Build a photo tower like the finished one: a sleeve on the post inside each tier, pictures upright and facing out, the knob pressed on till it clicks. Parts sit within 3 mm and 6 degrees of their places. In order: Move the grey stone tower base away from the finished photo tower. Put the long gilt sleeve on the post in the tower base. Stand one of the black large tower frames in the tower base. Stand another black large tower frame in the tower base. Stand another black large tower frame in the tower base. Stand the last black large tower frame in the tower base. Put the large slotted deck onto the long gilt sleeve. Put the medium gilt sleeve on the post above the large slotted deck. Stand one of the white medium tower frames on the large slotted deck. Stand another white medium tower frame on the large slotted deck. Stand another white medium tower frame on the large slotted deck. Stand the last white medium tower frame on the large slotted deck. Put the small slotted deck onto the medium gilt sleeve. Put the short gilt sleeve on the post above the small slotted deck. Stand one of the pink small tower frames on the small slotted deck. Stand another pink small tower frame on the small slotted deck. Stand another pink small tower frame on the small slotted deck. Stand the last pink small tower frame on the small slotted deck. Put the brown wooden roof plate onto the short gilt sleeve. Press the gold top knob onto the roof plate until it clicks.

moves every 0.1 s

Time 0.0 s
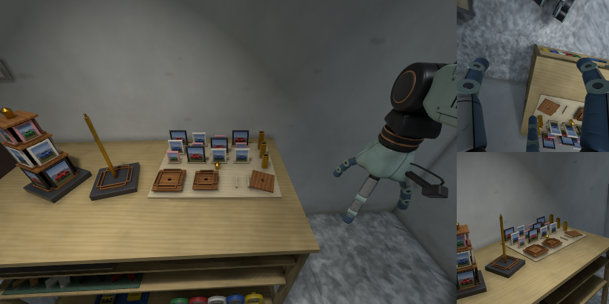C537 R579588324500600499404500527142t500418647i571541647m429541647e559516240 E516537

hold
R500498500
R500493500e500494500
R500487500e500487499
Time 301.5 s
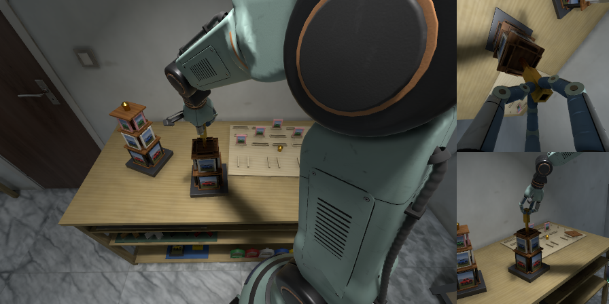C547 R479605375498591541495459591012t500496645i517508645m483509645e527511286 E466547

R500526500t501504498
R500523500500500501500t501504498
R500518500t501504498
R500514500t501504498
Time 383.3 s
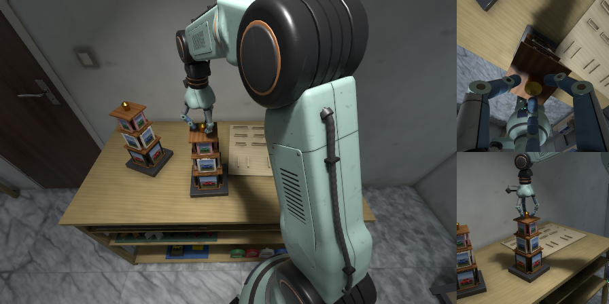C547 R479606378499600498600501507044t500470646i526515646m474515646e519520306 E466547

Rt500499501m498501501
Ri500500501
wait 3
R500491500
R501482500
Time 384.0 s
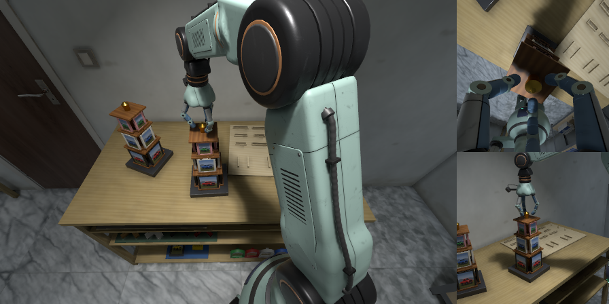C547 R479605378499600498600501507046t500469647i527515647m473515646e519520305 E466547

R504476500
R509475502
R526480507
R544488512t500494500i505503500m495503500
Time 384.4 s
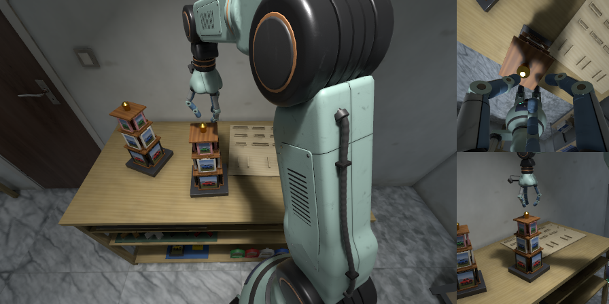C547 R487594380499600498600501507046t500469647i527515647m473515646e523518303 E466547

R558497516t500483500i515509500m485509500
R563503518
R564508520
R563511521
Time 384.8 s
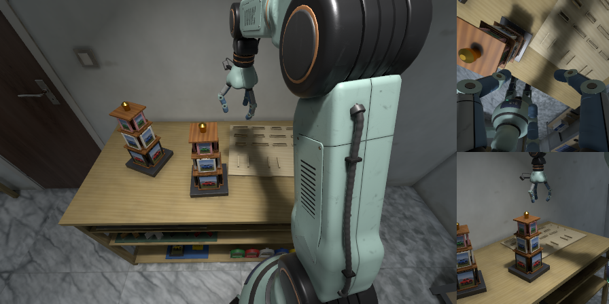C547 R514596389498600497600502507078t500453647i540524647m459524647e530517305 E466547

R558511521
R551508520
R538504517
R526502513
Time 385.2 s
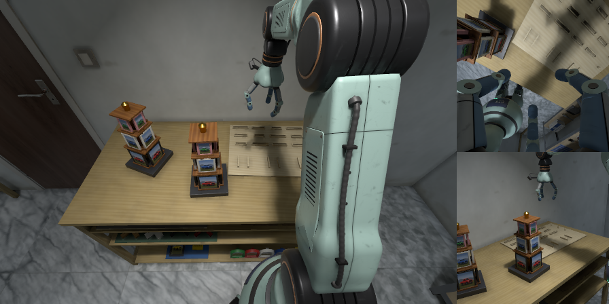C547 R534598397498600497600502507080t500452647i541524647m458524646e536520312 E466547

R514501508
R506500504
R502500501501500499500
hold
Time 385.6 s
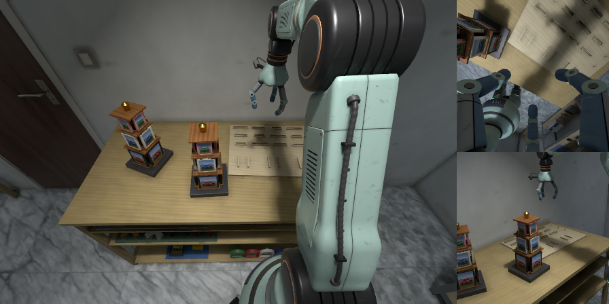C547 R537599398499600498600501507080t500452647i541524647m458524646e538521314 E466547

hold
hold
hold
hold
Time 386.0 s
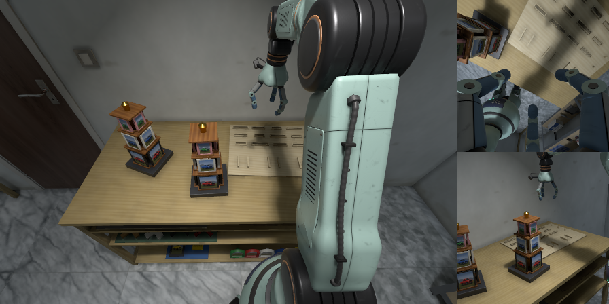C547 R537599398499600498600501507080t500452647i541524647m458524646e538521313 E466547

hold
hold
hold
hold
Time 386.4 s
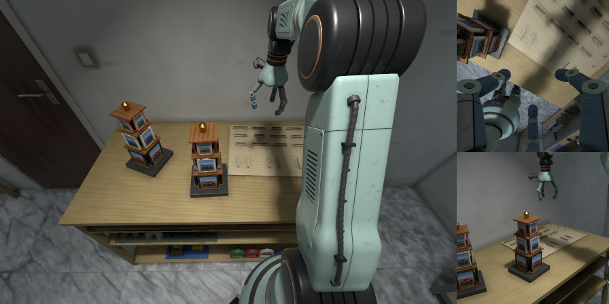C547 R537599398499600498600501507080t500452647i541524647m458524646e538521313 E466547

done
